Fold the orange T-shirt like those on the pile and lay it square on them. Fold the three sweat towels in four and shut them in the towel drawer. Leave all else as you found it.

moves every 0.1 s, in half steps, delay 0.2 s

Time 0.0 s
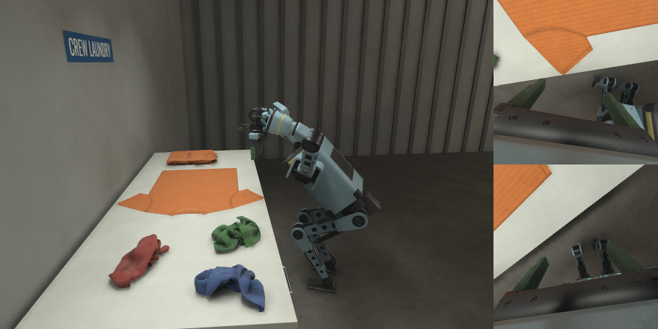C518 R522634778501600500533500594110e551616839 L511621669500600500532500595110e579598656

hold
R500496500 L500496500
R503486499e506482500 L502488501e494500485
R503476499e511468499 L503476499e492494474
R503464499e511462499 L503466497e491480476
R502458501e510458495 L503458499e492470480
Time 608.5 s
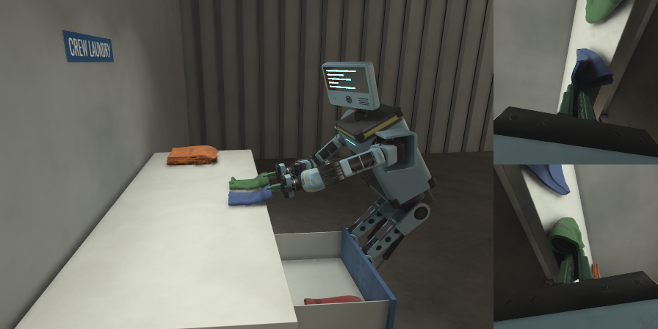C518 R517660702402521493479402499010e605662774 L521658648402521494520598501010e587614583

R478442501501500484500 L480440497501500484500
R479442499502500482500 L482442498500500481500
R479440499502500482500 L481442500501500479500
R478442501501500484500 L479442499503500480500e503448497
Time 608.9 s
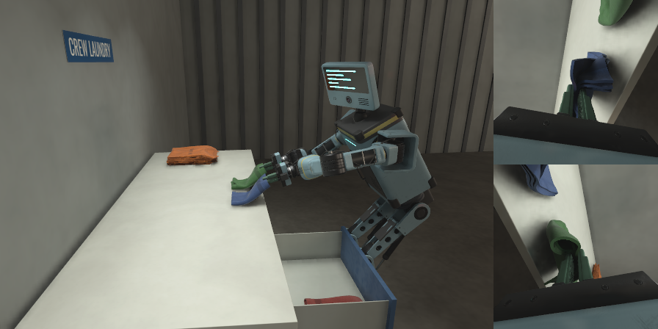C518 R513647702406533494467406498010e596654771 L516644648406533495533595502010e587604580

R480442502501500484500e459450484 L482440498502500482500e504444499
R485442501502500482500 L485440499500500481500
R487438502502500482500 L485438499501500479500
R487442502503500480500 L488440498501500477500
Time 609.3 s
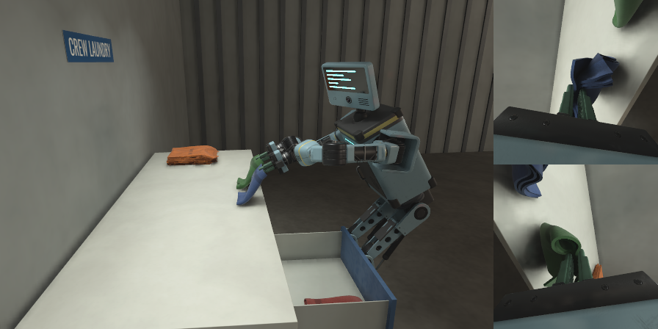C518 R509633702411545494455411497010e587644767 L512631648411546495546589503010e588592580

R489440502503500480500 L490440499501500477500
R492440504502500482500 L492442499501500479500
R495454502501502485500 L496454501501500484500
R497468501499502489500 L498468499501498490500
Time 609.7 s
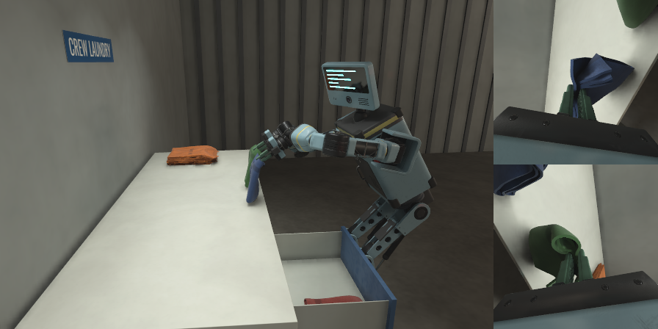C518 R506620703419558494442418496010e580633762 L510618648420560496560580503010e589584582

R498484499500500494500 L498484499500498494500
hold
L500500500
hold
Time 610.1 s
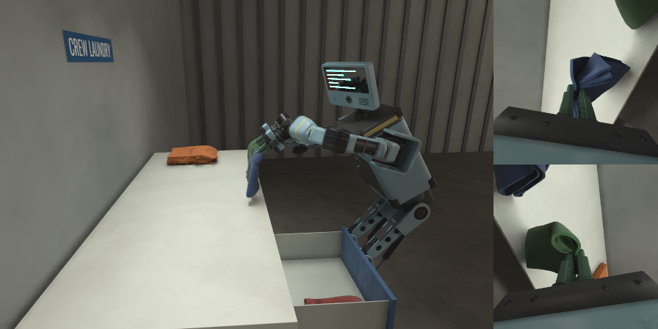C518 R506616703422562495438421496010e578629760 L510614648424564495564576504010e589581583

hold
hold
hold
hold
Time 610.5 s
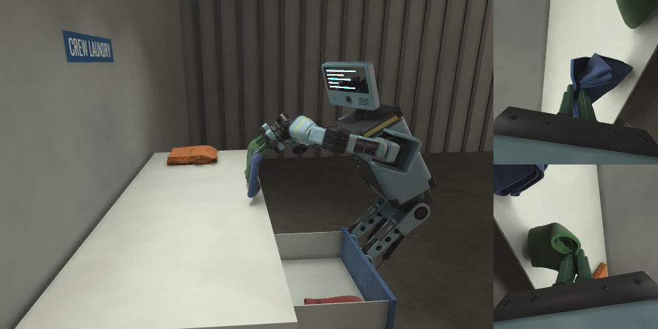C518 R506616703422562495438421496010e578629760 L510614648424564495564577504010e589581583

hold
hold
hold
hold
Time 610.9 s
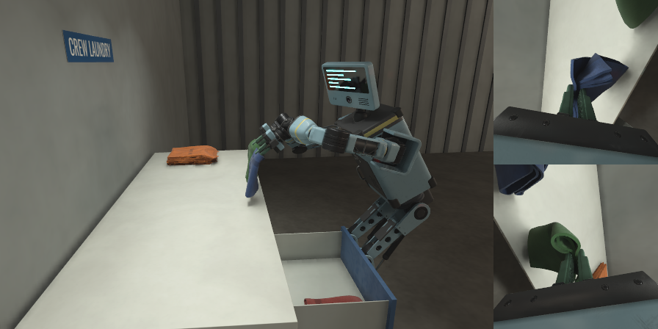C518 R506616703422562495438421496010e578629760 L510614648424564495564577504010e589581583

hold
hold
hold
hold
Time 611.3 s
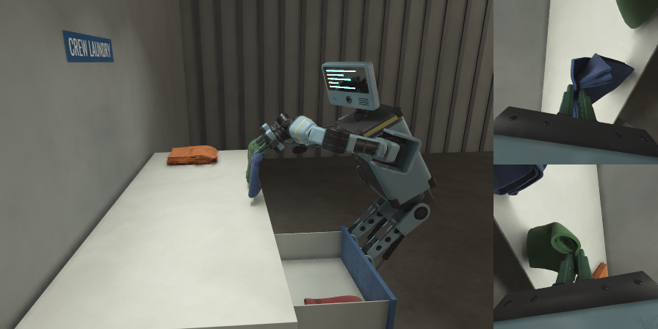C518 R506616703422562495438421496010e578629760 L510614648424564495564577504010e589581583

hold
hold
hold
B500501500
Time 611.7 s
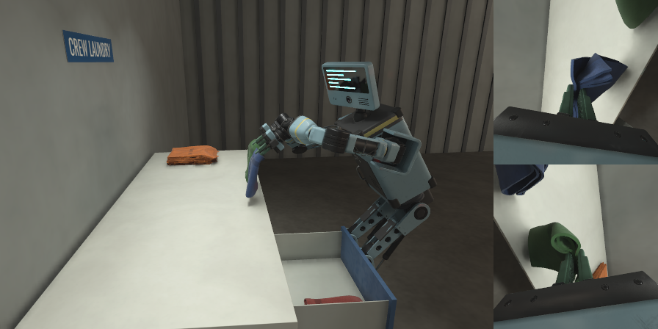C518 R506616703422562495438421496010e578629760 L510614648424564495564577504010e589581583

B499504500
B498507500
B498509500
B497512500
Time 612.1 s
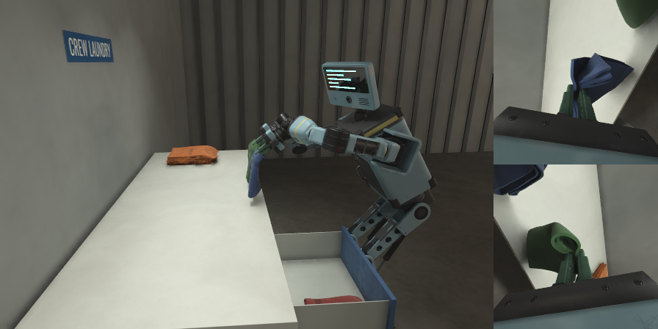C518 R506616702422562495438421496010e578629759 L510614647424564495564577504010e590581582

B497514500
B496517500
B496520500
B495522500
